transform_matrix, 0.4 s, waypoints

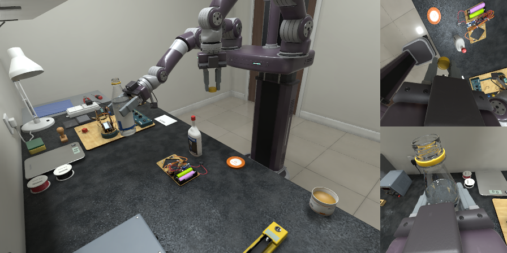R 822 -20 1002, 92 21 -34, 22 -98 0, 64. L 512 146 1045, 0 1 -100, 83 -56 0, 30. Camera 1014 700 1286, -51 -72 -47, -79 60 -7
right matrix: 0.329 0.221 0.918 0.822 0.076 -0.975 0.207 -0.020 0.941 0.001 -0.338 1.002; gripper: 0.064
left matrix: 0.557 0.831 0.003 0.512 0.831 -0.557 0.006 0.146 0.006 -0.001 -1.000 1.045; gripper: 0.030

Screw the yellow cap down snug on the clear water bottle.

right matrix: 0.330 0.221 0.918 0.821 0.076 -0.975 0.207 -0.019 0.941 0.001 -0.338 1.013; gripper: 0.046
left matrix: 0.557 0.831 0.003 0.512 0.831 -0.557 0.006 0.146 0.006 -0.001 -1.000 1.056; gripper: 0.014
